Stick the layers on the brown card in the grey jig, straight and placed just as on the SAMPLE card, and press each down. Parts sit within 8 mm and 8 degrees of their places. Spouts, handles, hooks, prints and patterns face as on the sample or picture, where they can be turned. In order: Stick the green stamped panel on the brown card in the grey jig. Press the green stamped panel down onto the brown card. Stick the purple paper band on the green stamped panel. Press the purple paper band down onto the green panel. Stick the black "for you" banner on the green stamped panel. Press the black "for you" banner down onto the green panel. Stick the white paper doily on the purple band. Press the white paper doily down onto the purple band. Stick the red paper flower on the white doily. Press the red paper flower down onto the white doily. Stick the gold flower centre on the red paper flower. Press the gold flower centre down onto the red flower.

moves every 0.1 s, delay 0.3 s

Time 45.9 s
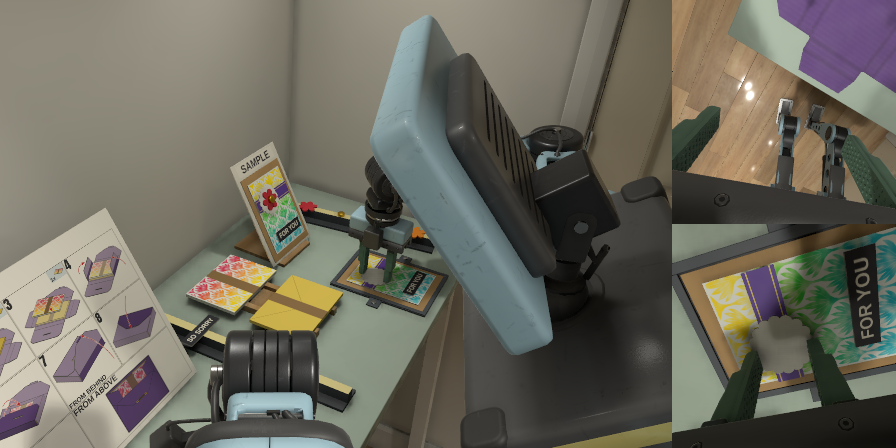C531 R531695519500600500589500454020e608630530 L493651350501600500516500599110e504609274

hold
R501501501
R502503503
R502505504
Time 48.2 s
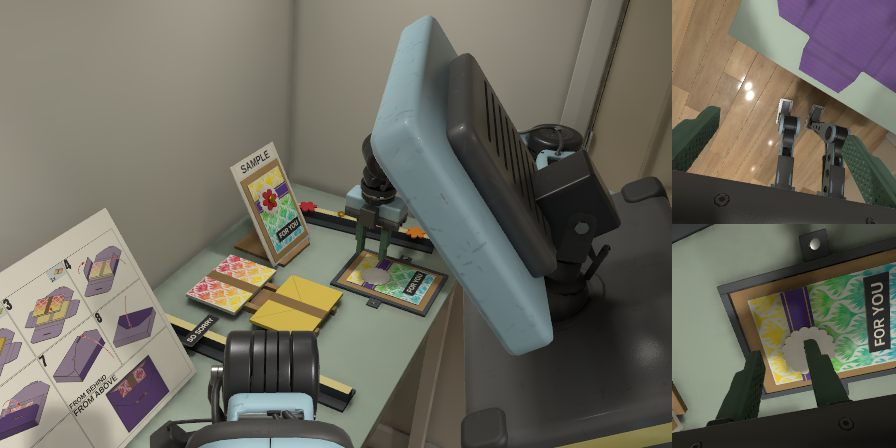C531 R527687532500600499590500456051e604630531 L493651350501600500516500599110e504609274

R479498546501498500500
R477500545501497500500
R475501544501497500500
R473503541501497500500
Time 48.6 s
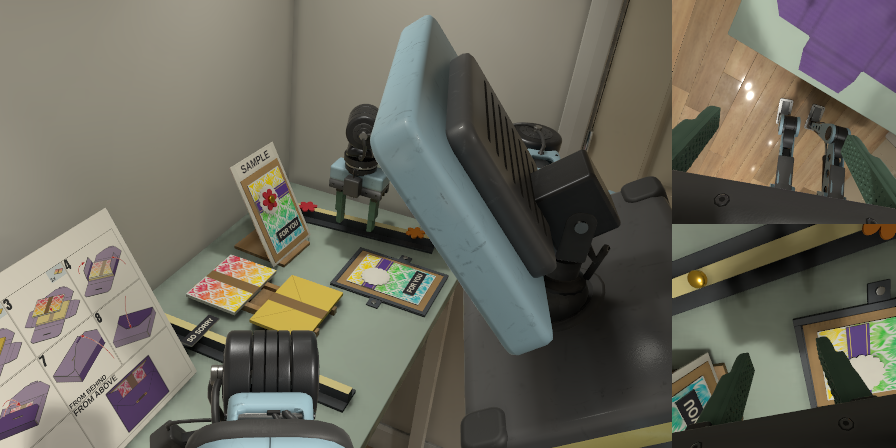C531 R519684552500600499591500459057e592632533 L493651350501600500516500599110e504609274

R472504534501498500500
R472505528501498500500
R474505521
R478505512501499500500
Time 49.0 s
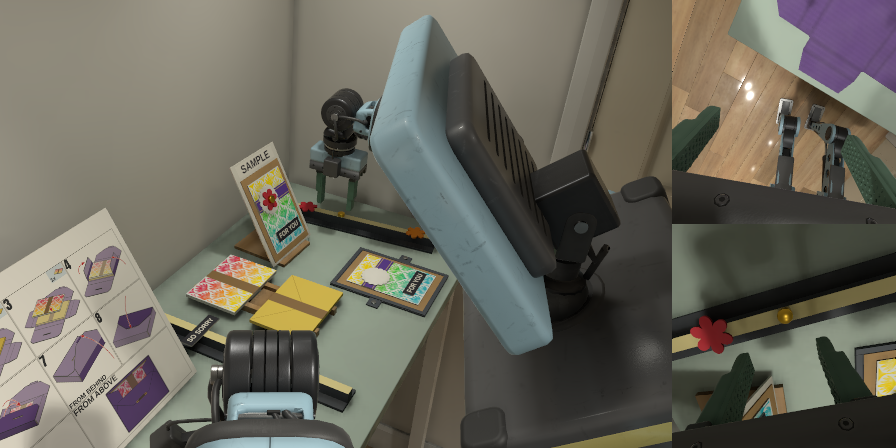C531 R508684570500600499593500463057e572634532 L493651350501600500516500599110e504609274

R484504505
R492502502
hold
R500500500501500500500
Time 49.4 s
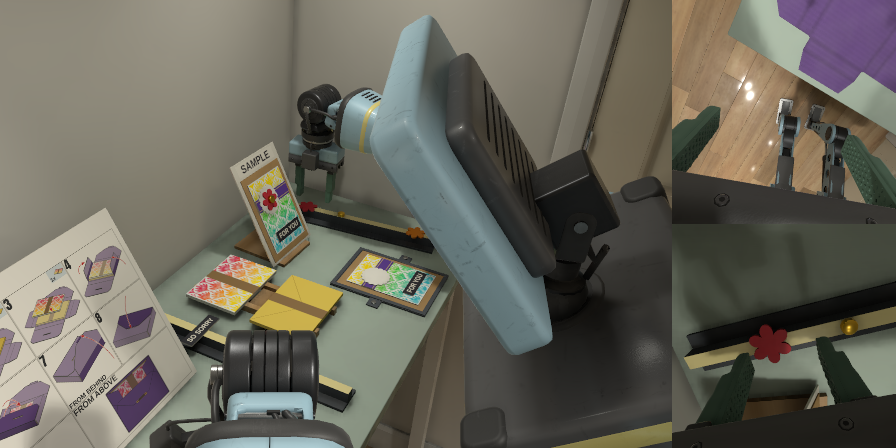C531 R497686577500600499594500465057e555635527 L493651350501600500516500599110e504609274

hold
hold
R500505501
R500510502
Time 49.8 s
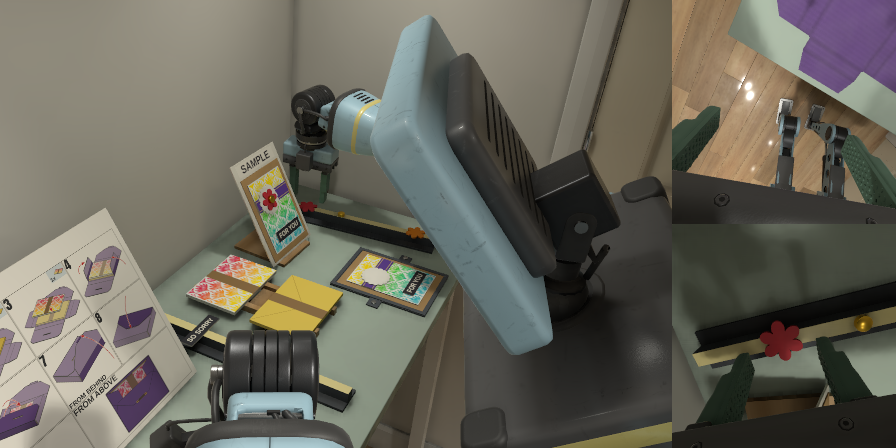C531 R496687577500600500594500465057e555635527 L493651350501600500516500599110e504609274

R499512502
R500511501
R500509500
R500508500
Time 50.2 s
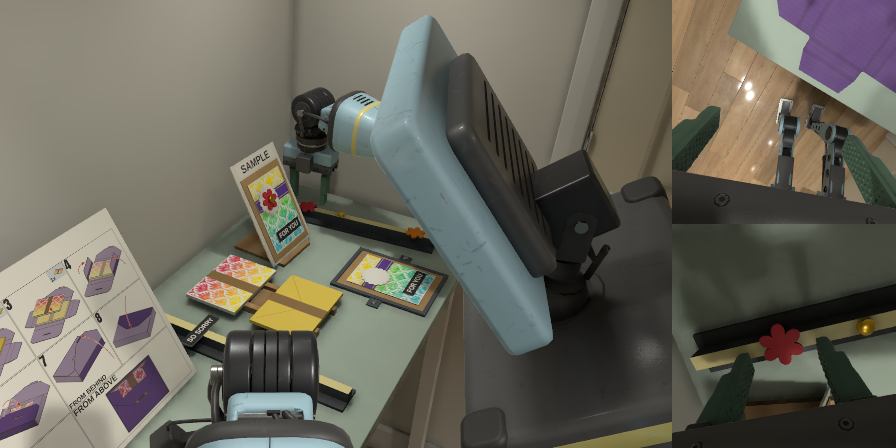C531 R496689578500600500594500465057e554636527 L493651350501600500516500599110e504609274

hold
hold
R500501500500500500481
hold
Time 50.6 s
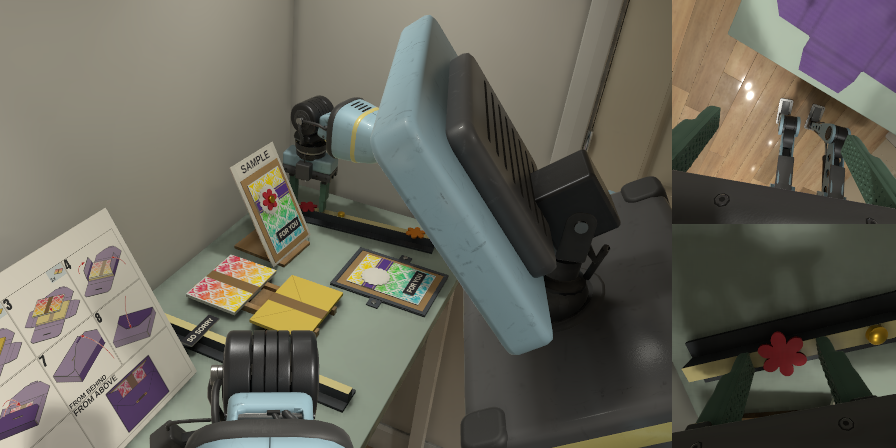C531 R496693578500600500594500465057e554637526 L493651350501600500516500599110e504609274

hold
hold
R500500500
R502494498500500500496
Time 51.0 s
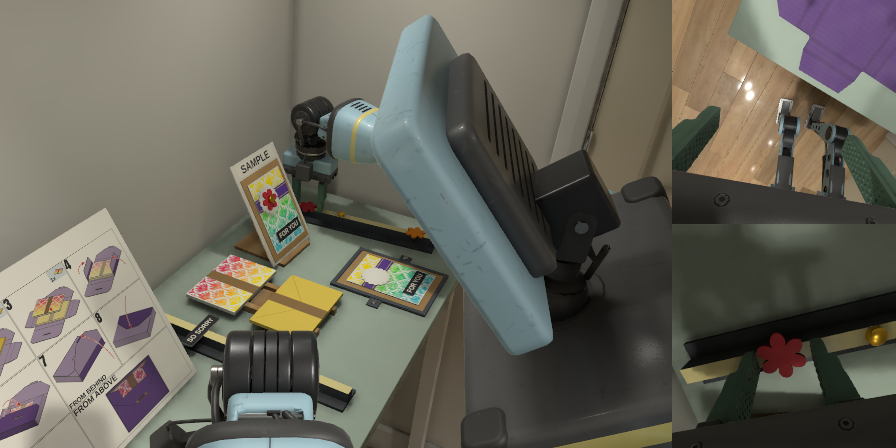C531 R496693578500600500594500465042e554637526 L493651350501600500516500599110e504609274

R507486495
R515482489
R523483482500501500500
R528486476
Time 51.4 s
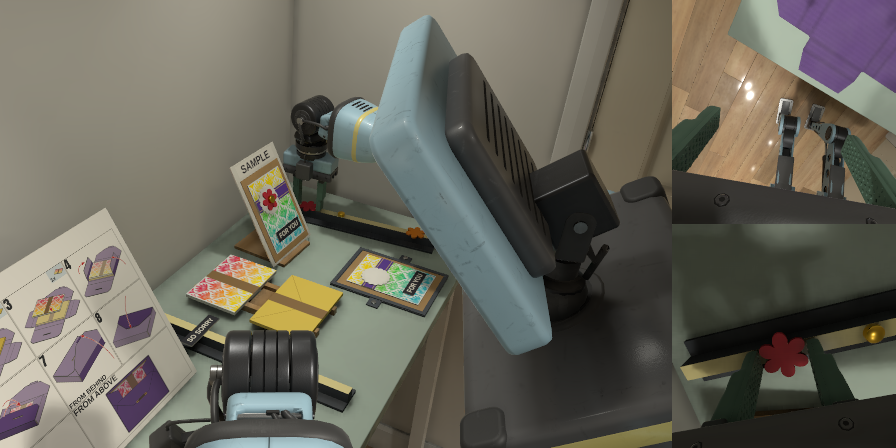C531 R498689576500600500594500465041e557636528 L493651350501600500516500599110e504609274

R532488470499502500500
R535491464499503500500
R535494461
R532498458499502500500e545494498
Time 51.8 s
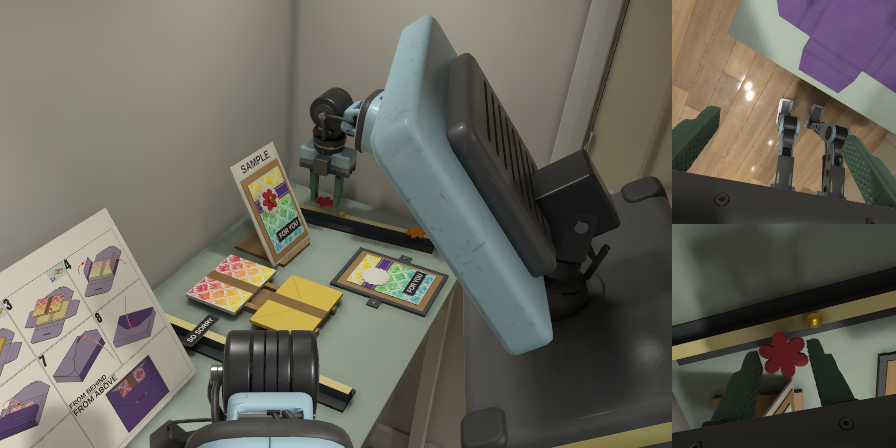C531 R509684567500600501593500463041e578634533 L493651350501600500516500599110e504609274

R528501456498503500500e539496496
R525504454e534498495
R521506453499502500500
R517511453499503500500
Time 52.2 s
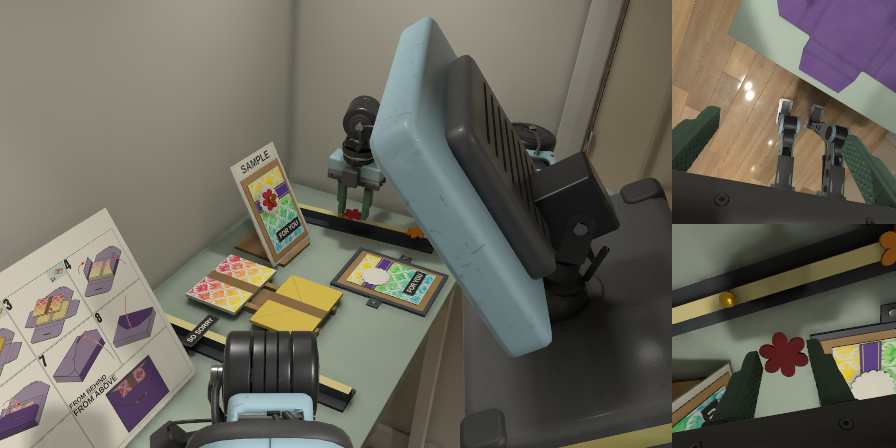C531 R525683547500600501591500459041e599631532 L493651350501600500516500599110e504609274

R512516453
R507517457499502500500
R502515470
R500510484
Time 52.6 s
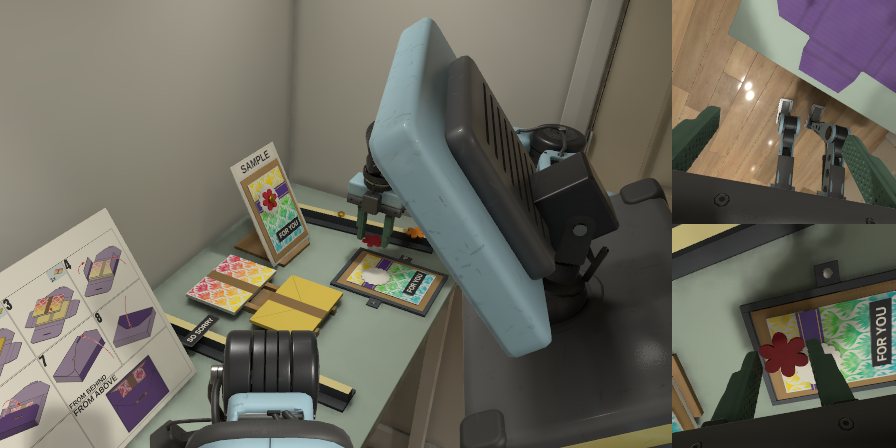C531 R531687529500600500590500457041e609630530 L493651350501600500516500599110e504609274

R499505493
hold
hold
R500504501500501499500
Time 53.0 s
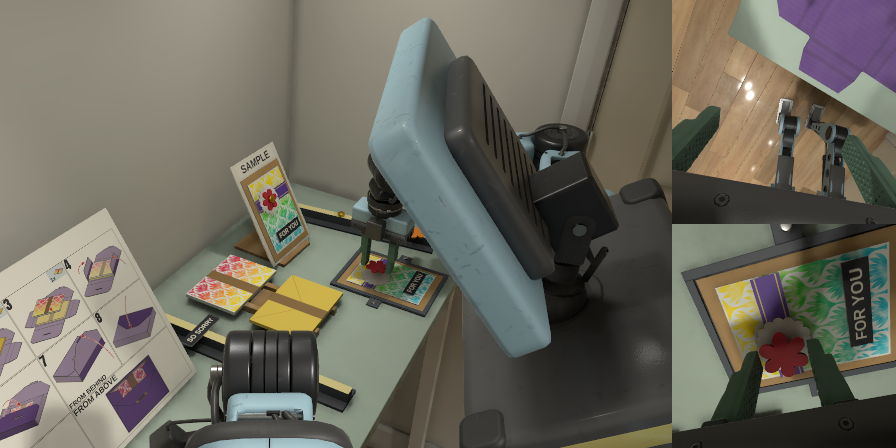C531 R532691520500600500590500456041e609629530 L493651350501600500516500599110e504609274

R500509501
R500510501
R500508500
R500506500
R500505500
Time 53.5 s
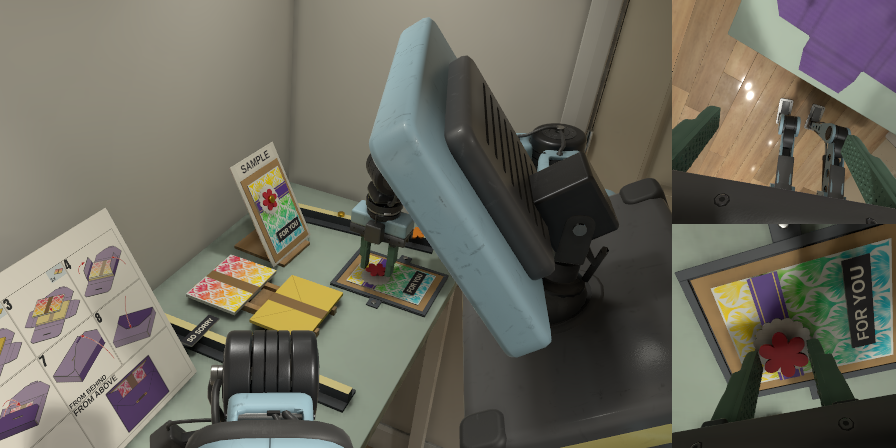C531 R532694521501600500589499455041e608629530 L493651350501600500516500599110e504609274

hold
hold
R500500500500500500510
R500500500500500500508
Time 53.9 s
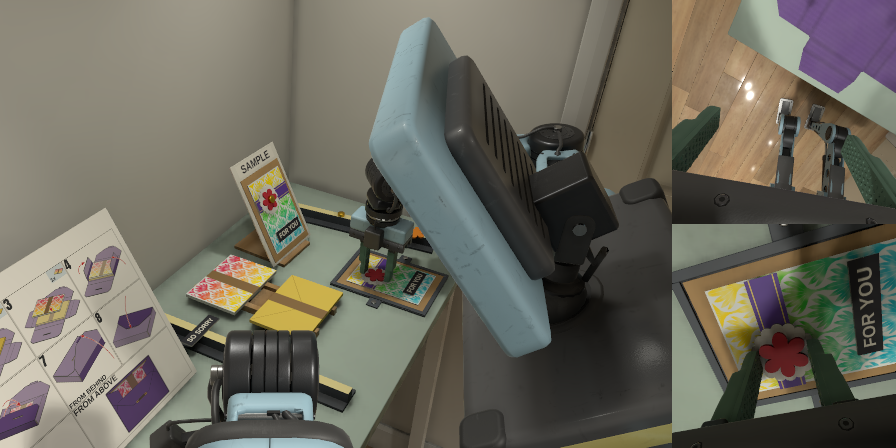C531 R532696521501600500589499455041e608629530 L493651350501600500516500599110e504609274

hold
hold
R500499500
R500496500
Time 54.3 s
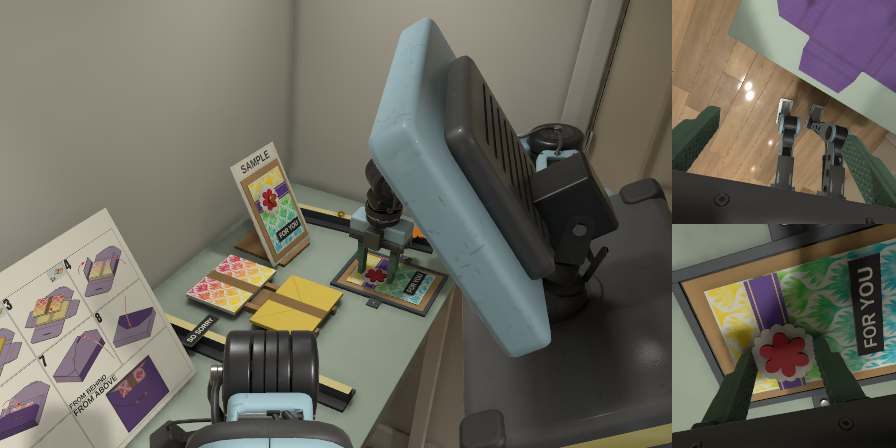C531 R532696521501600500589499455049e608629530 L493651350501600500516500599110e504609274

R500493500
R500494500
hold
hold
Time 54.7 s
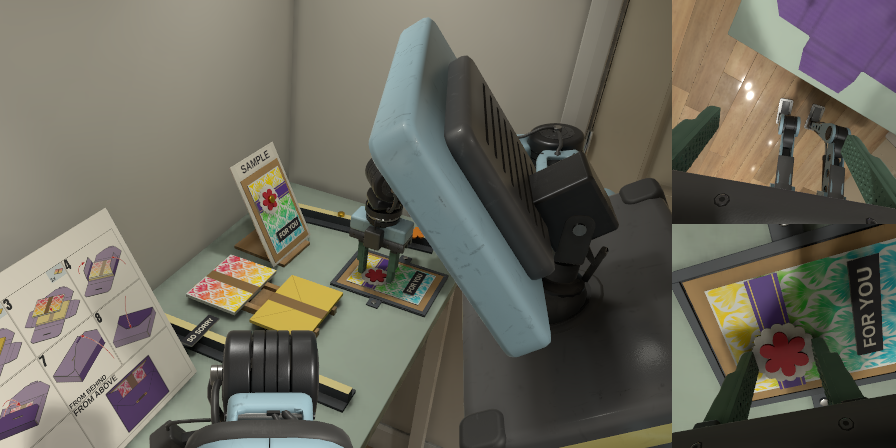C531 R532695521501600500589499455049e608629530 L493651350501600500516500599110e504609274

hold
hold
R500500500500500500481
hold
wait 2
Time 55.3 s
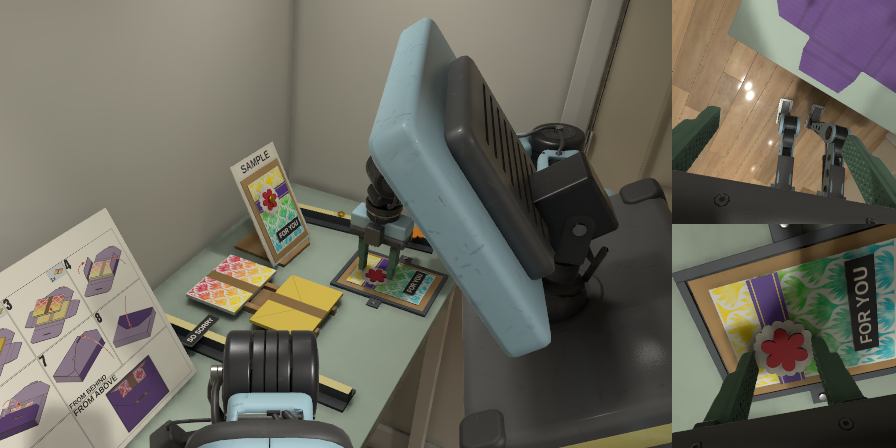C531 R532694521501600500589499455049e608629530 L493651350501600500516500599110e504609274

R500502500
R500504499
R500505499
R500505500
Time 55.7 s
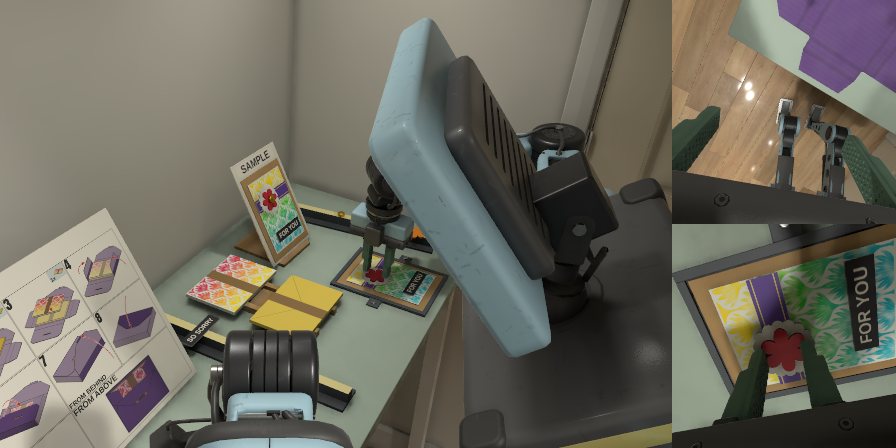C531 R532694521501600500589499455030e608629530 L493651350501600500516500599110e504609274

R499505500
hold
R500505500
hold
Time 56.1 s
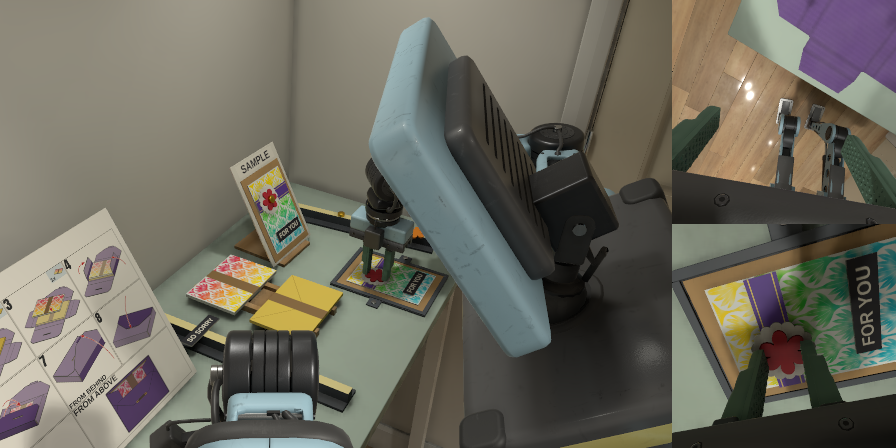C531 R532696520501600500589499455030e608629530 L493651349501600500516500599110e504609274

R500503500
R500499500
R499493502
R498486506e501503500
R494481518500499501500
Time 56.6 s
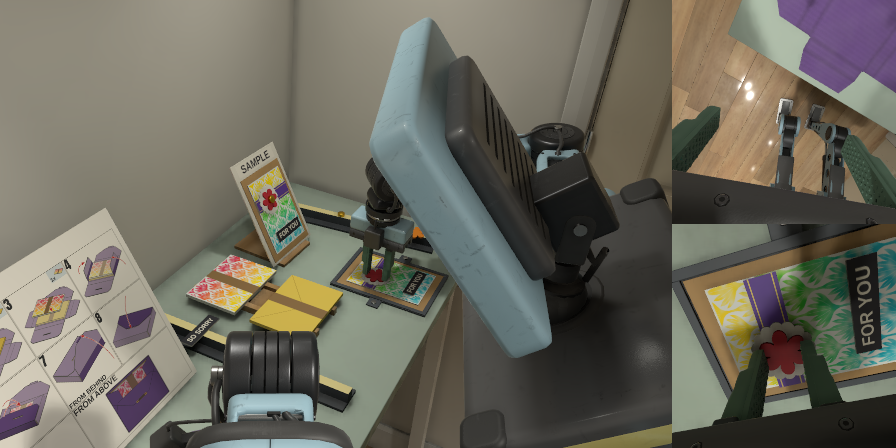C531 R532696520501600500589499455030e608629530 L493651350501600500516500599110e504609274

R489479534500498500500
R485481546500498500500
R483486552501497500500
R483492553501496500500
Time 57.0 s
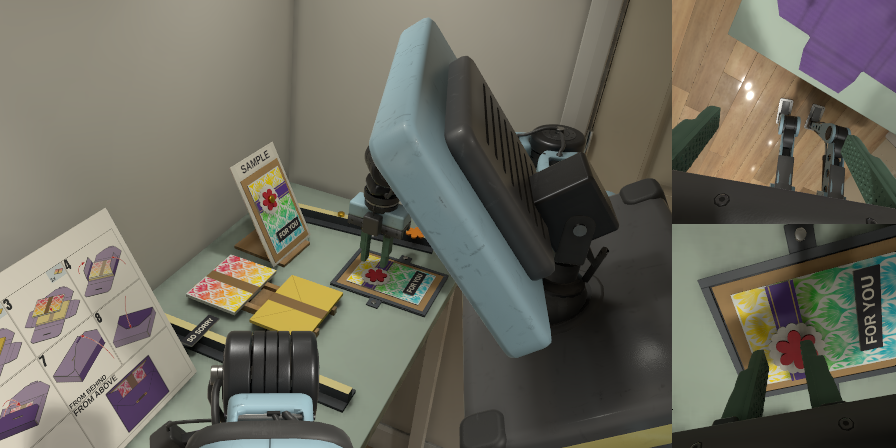C531 R529688528500600500590500456030e606630530 L493651349501600500516500599110e504609274

R484497554500496500500
R484501554501496500500
R483503555501497500500
R485505546501497500500
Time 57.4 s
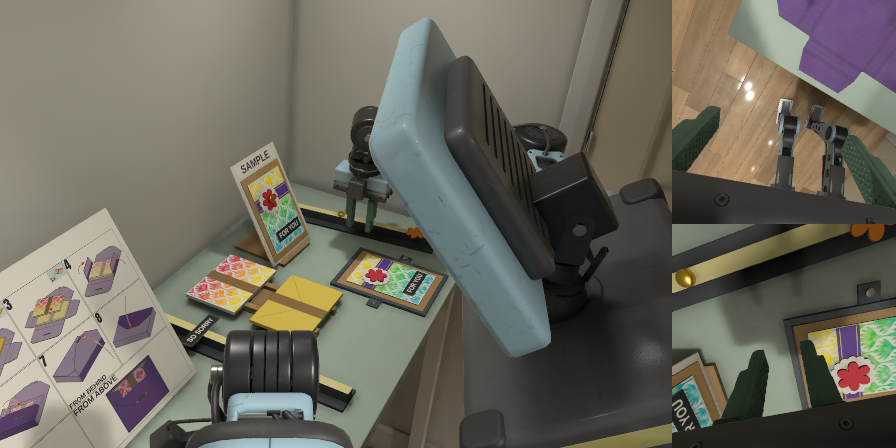C531 R522684551500600499592499461030e597631532 L493651350501600500516500599110e504609274

R490507531
R495505517
hold
hold
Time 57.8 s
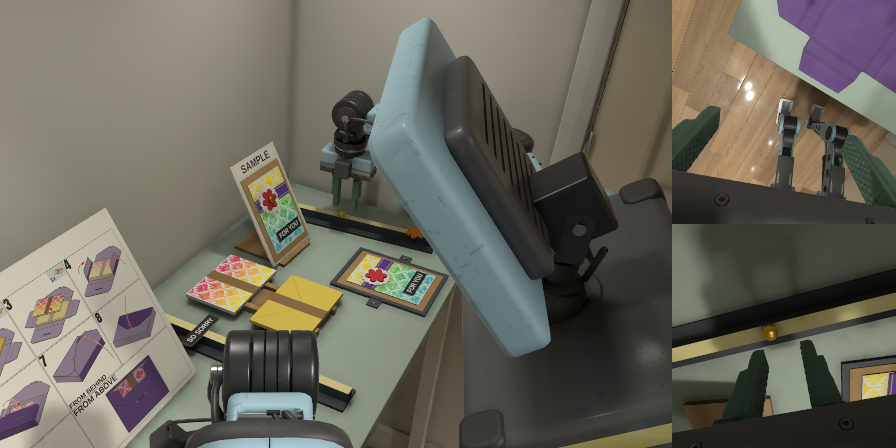C531 R515686570500600499594499465030e583634533 L493651350501600500516500599110e504609274

hold
R500506500
R500511499
R500512499
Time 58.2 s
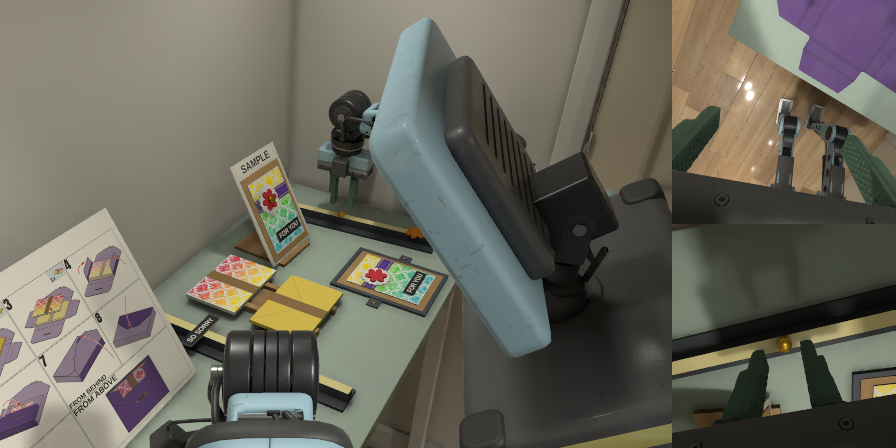C531 R515686571500600500594500465030e582634533 L493651350501600500516500599110e504609274

R500511499500499500500
R500509500
R500506500
hold
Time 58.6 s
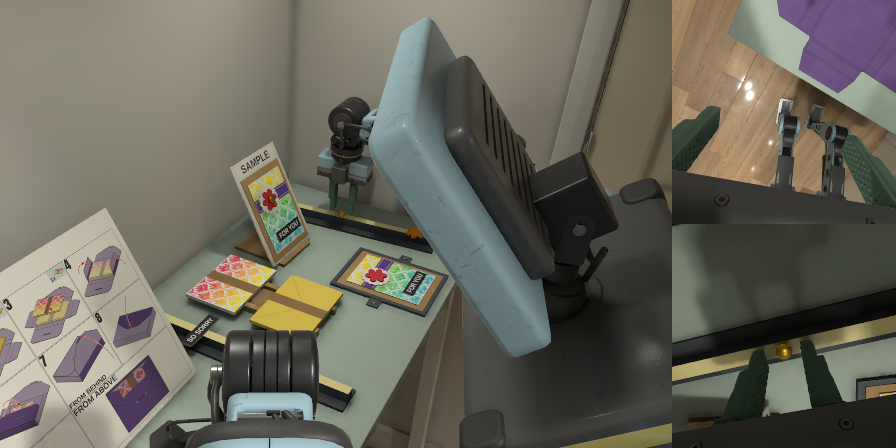C531 R515692571500600500594500466030e582635533 L493651350501600500516500599110e504609274

hold
R500500500
hold
R500500500500500500482
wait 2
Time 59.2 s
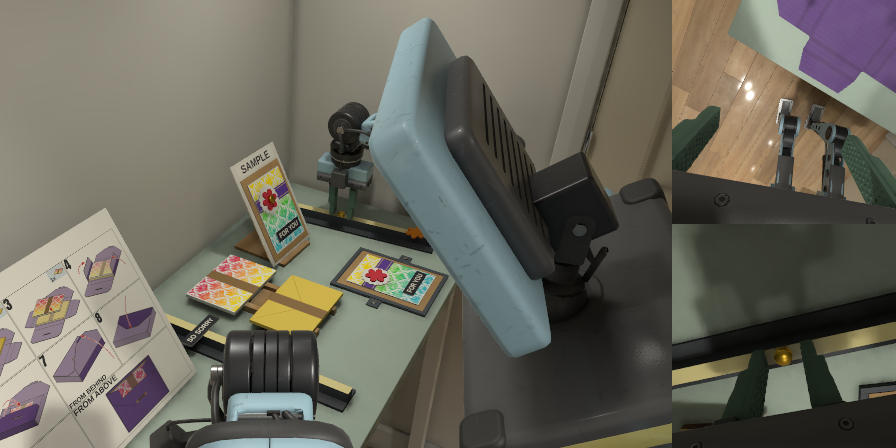C531 R515693571500600500594500466030e582635533 L493651350501600500516500599110e504609274

hold
R500499499500500500497
R501493497500500500497
R502487493
R506482480
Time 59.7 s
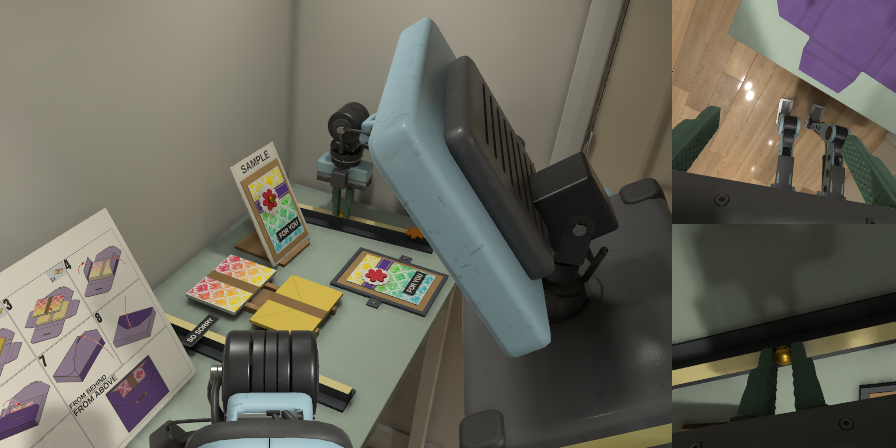C531 R515693571500600500594500466014e582635533 L493651350501600500516500599110e504609274

R510481466
R513485459
R514491456
R515495455
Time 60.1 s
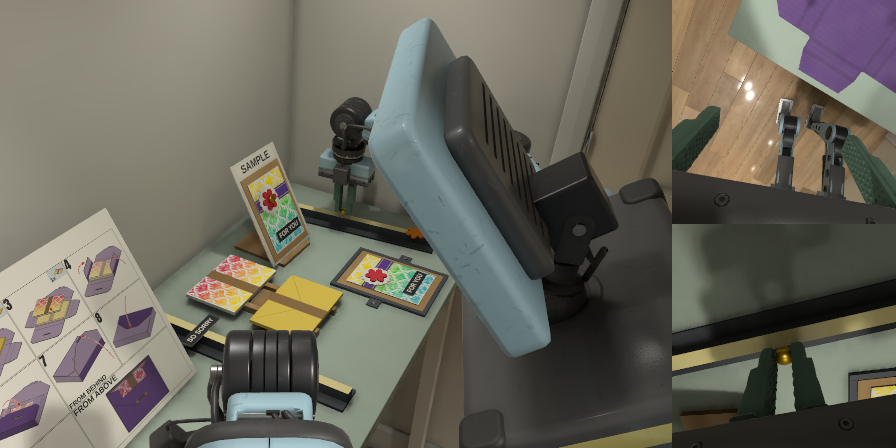C531 R518686563500600500594500466014e589633533 L493651350501600500516500599110e504609274

R515498454e524499496 Le500500499
R515503454
R514506455
R514512456
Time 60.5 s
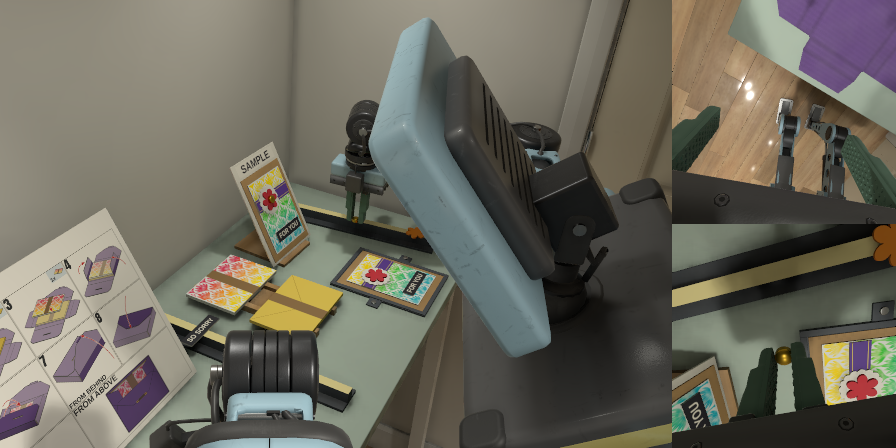C531 R524683546500600501594500466014e601631532 L493651350501600500516500599110e504609274

R512515460
R509516472
R505513484
R502508494
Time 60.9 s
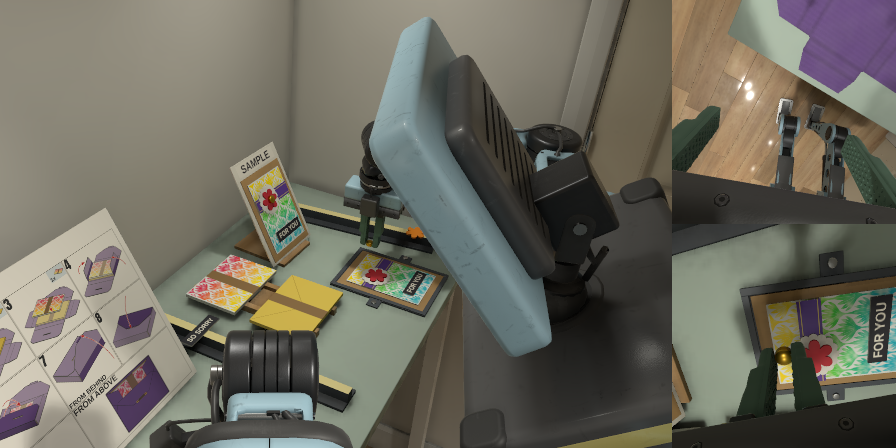C531 R530686527500600501594500466014e608630530 L493651350501600500516500599110e504609274

hold
R500500500
hold
hold
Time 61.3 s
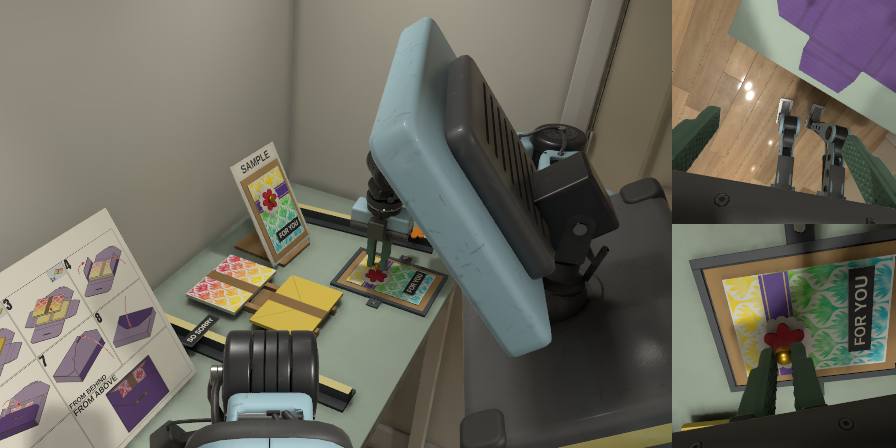C531 R532691521500600501594500466014e608630530 L493651350501600500516500599110e504609274

R500504500
R499508499
R499509499
R500508500
R500506500
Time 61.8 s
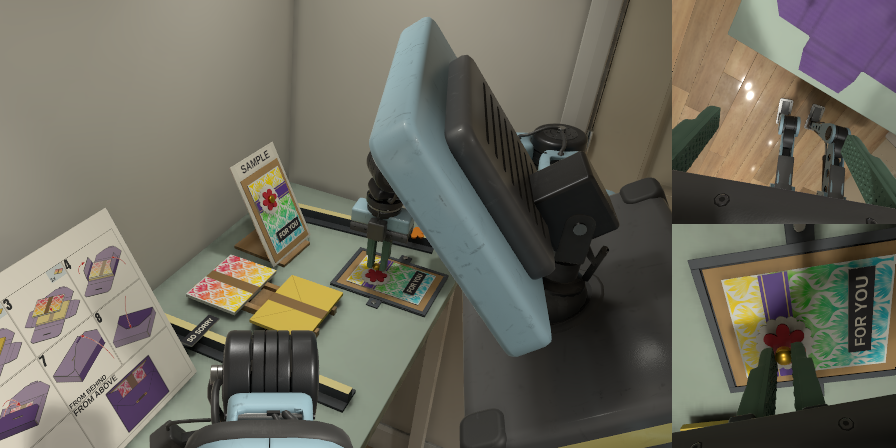C531 R532692521500600500594500466014e608630530 L493651350501600500516500599110e504609274

R500504500
hold
R500501500
hold
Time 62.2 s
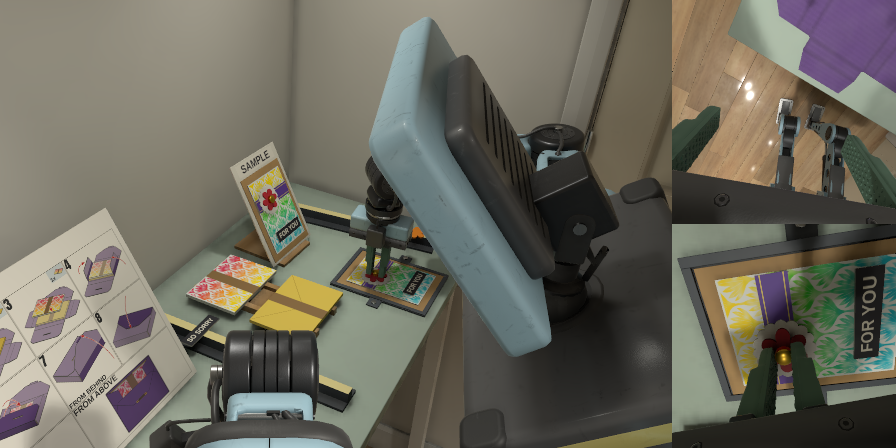C531 R532695520500600500594500466014e608630530 L493651350501600500516500599110e504609274

hold
R500500500500500500508
R500499500
R500494500
R501490500
R501492500
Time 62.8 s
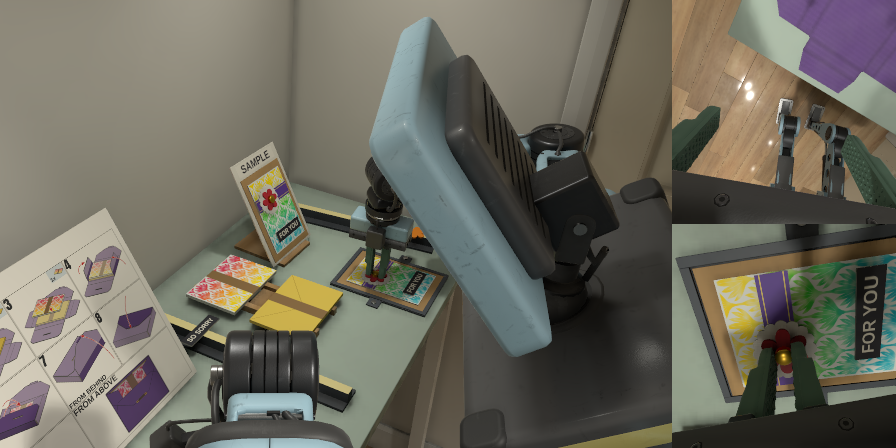C531 R532695520500600500594500466022e608630530 L493651350501600500516500599110e504609274

hold
hold
hold
R500500500500500500478
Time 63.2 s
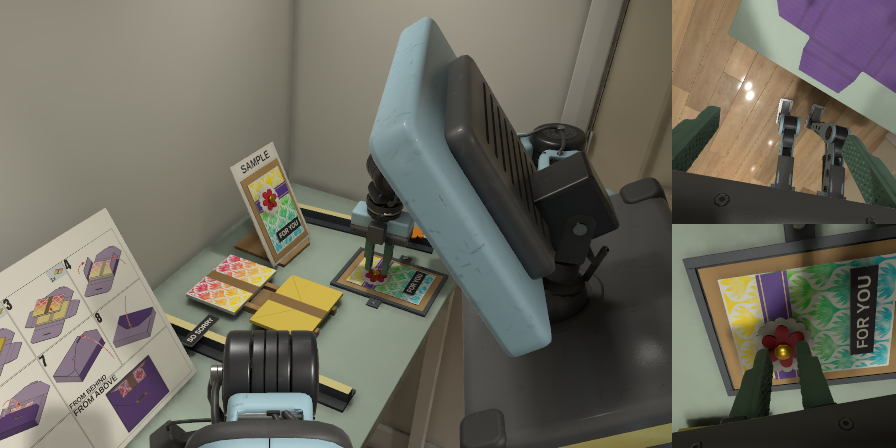C531 R532692520500600500594500466022e608629530 L493651350501600500516500599110e504609274

hold
hold
hold
R499501500
R499503500
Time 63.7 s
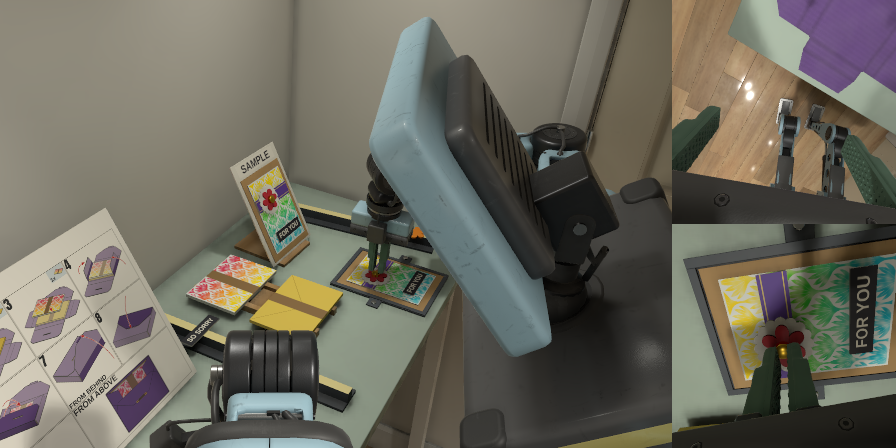C531 R532692520500600500594500466000e608629530 L493651350501600500516500599110e504609274

R500505500
R500506500
R500505500
R500505500
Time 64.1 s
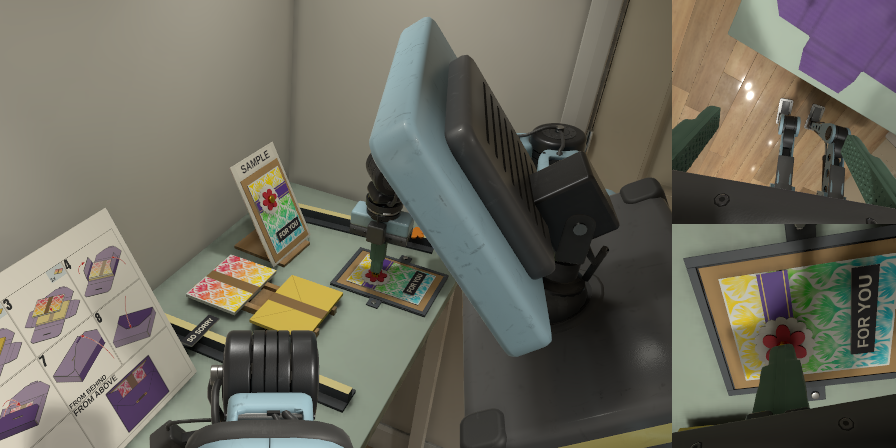C531 R532693520500600500594500466000e608629530 L493651350501600500516500599110e504609274

hold
hold
R500502500
R500495500
R500492500
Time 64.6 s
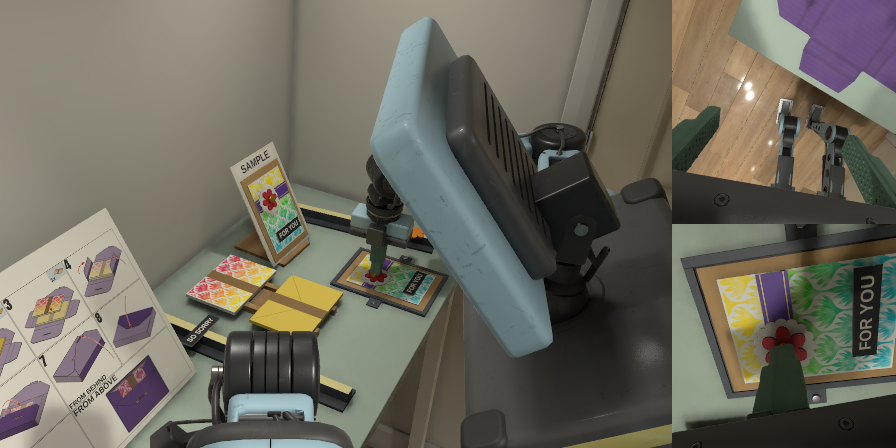C531 R532694520500600501594500466000e608629530 L493651349501600500516500599110e504609274

hold
hold
hold
R500493500500500500540
